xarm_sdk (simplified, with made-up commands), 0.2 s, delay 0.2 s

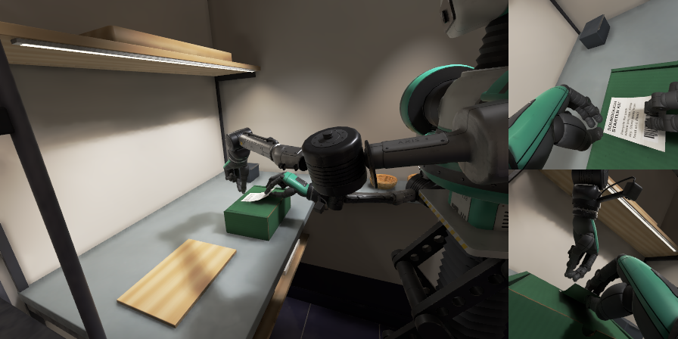R 511 -141 115, 87 -12 -47, 46 -11 88, 0, tips 15 40 123, 23 51 125, 6 51 124, -10 43 56, -22 42 51. L 601 -123 131, 1 0 -100, -53 84 -1, 5, tips 15 -37 124, 24 -57 125, 6 -57 125, -10 -40 66, -21 -39 59. Base. Camera 315 600 441, 30 -91 -30, -95 -29 -8
right.set_servo_cartesian([510.6, -141.2, 115.0, 118.2, -2.6, 81.1])
right.set_gripper_position(0)
right.move_thumb(14.6, 39.6, 123.5)
right.move_index(23.5, 50.6, 125.0)
right.move_middle(6.3, 51.4, 123.9)
right.move_ring(-10.1, 42.8, 55.7)
right.move_little(-21.8, 41.5, 51.0)
left.set_servo_cartesian([601.4, -123.3, 131.2, -179.6, 0.2, -147.7])
left.set_gripper_position(41)
left.move_thumb(15.0, -37.0, 124.5)
left.move_index(23.8, -56.5, 125.2)
left.move_middle(6.4, -56.6, 125.2)
left.move_ring(-10.0, -40.0, 66.4)
left.move_little(-21.4, -38.9, 59.3)
base.move(0.0, 0.0, 0.0)

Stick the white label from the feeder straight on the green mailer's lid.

right.set_servo_cartesian([510.1, -141.4, 115.3, 118.2, -2.5, 81.2])
right.set_gripper_position(1)
right.move_thumb(14.6, 47.6, 120.6)
right.move_index(22.3, 46.3, 123.0)
right.move_middle(5.8, 46.8, 121.3)
right.move_ring(-10.2, 43.0, 55.3)
right.move_little(-21.1, 40.7, 52.0)
left.set_servo_cartesian([584.5, -139.7, 117.0, -179.6, 0.2, -148.2])
left.move_index(23.5, -56.5, 125.3)
left.move_middle(6.4, -56.2, 125.3)
left.move_ring(-9.9, -40.1, 66.7)
left.move_little(-21.2, -38.9, 59.2)
base.move(0.1, 0.0, 0.0)
